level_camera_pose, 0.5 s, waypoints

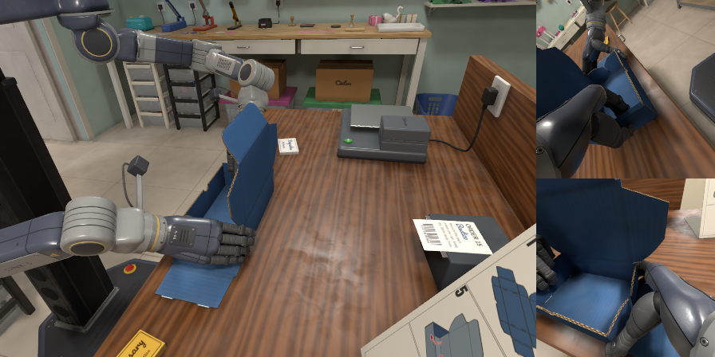R -120 419 461, 16 70 69, 97 0 -23, 96, tips 12 -23 117, 21 120 114, 6 116 121, -11 111 119, -28 110 98. L -82 402 648, 0 100 0, 27 0 96, 6, tips 16 -37 123, 23 -58 125, 7 -58 125, -10 -42 59, -22 -40 54. Base. Camera 448, -2 54 84, 100 4 0
R470605365516570569597500477096t500500500i500500500m500500500r500500500l500500500 L479601412500600500527500596006t500500500i500500500m500500500r500500500l500500500 B500500500

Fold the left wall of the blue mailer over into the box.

R470605365516571569597500478096t496508502i502492504m499483503r499496501 L479600412500600500527500596000t502477490i498511496m499510495r500499499l501499499
